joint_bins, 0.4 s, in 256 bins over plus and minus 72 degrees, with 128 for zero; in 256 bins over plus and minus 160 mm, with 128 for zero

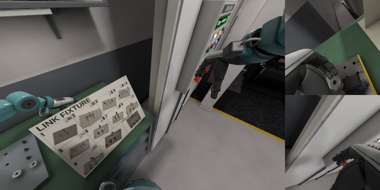R joints 89 48 -44 131 74 -115 68, 405 -208 357, 0 0 -100, 100 0 0, 96, tips 15 -12 123, 21 106 124, 4 106 125. L joints 30 80 -38 104 77 -42 1, 462 420 89, 0 0 -100, -94 33 0, 37, tips 15 -21 125, 23 -73 126, 7 -72 125. Torso joints 356. Base. Camera 134 2 556, 72 2 -69, 3 -100 0

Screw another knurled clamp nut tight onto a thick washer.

128 128 128 128 128 128 128 255 128 128 128 128 128 128 128 128 128 128 128 128 127 130 128 125 57 128 122 128 128 133 128 128 132 128 128 128 128 128
